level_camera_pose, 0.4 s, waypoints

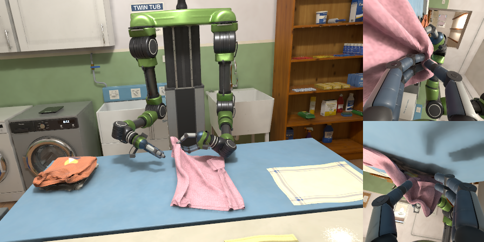R -131 531 1135, 79 62 3, -28 31 91, 45, tips 0 -32 146, 12 30 147, -12 30 147. L -37 493 1155, -99 13 -8, -13 -99 -1, 0, tips 0 8 145, 12 -6 145, -12 -4 146. Base. Camera 1458, -2 31 95, 100 6 0
R467633534579562503472531591045t500500500i500500500m500500500 L491623539401513492487401499000t500500500i500500500m500500500 B500500500

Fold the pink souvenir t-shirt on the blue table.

R470634534584554503481524595045 Lt500473484i500519490m500520489
